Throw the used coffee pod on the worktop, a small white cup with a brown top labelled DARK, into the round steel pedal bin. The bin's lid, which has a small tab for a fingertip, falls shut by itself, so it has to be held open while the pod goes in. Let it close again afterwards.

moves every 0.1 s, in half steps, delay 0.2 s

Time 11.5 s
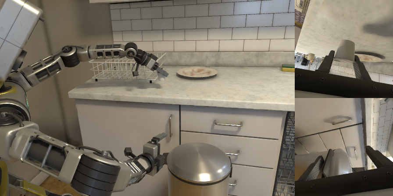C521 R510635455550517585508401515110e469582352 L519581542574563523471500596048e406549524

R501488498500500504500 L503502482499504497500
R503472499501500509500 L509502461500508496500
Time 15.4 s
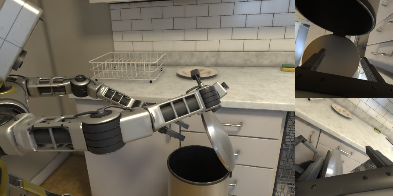C521 R551580447528536589577436502110e473563363 L533620463586541471530503595093e421576502

R424548513494500472500 L484428573501484509500
R423556515495500470500 L486430570502484507506
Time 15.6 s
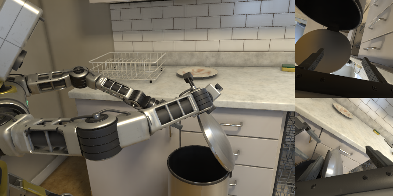C521 R547583448530536588572431503110e471563358 L532613473586544476525504597099e419568509

R426564514494498470500 L488446553502486505500
R430568514495498470500 L493464536501490503500
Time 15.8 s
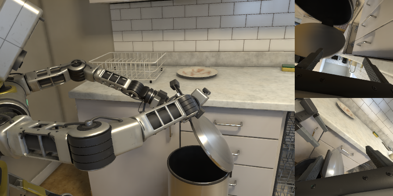C521 R539587450534534587565424505110e468564351 L530605481586547481519505598104e416562513

R435574511494500470500 L498482516
R442578512495500468500
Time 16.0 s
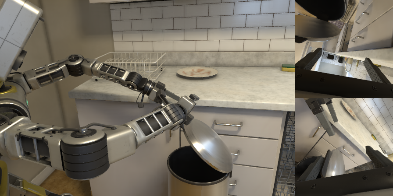C521 R531594451538532587555417506110e466566347 L529599487586549486513504599110e414557516

R449582510495498468500e504534501 L500500500
R456586509495498470500e508544507
